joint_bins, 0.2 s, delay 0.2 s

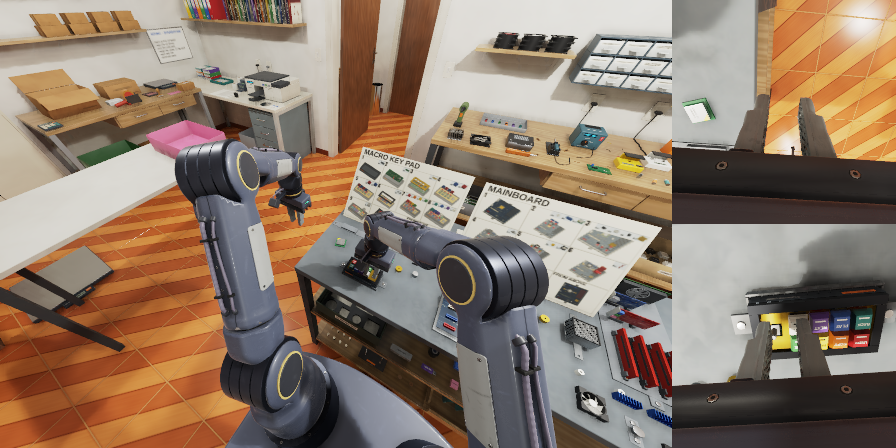R joints -47 63 -9 74 -8 57 48, 448 146 54, 0 0 -100, 1 100 0, 21. L joints 14 26 -16 83 -12 62 -24, 461 448 136, 0 0 -100, 1 100 0, 25. Torso joints 539. Base. Camera 43 43 695, 60 35 -72, 50 -86 0

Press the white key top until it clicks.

129 130 128 128 128 126 128 48 128 129 128 127 128 128 128 57 128 128 128 128
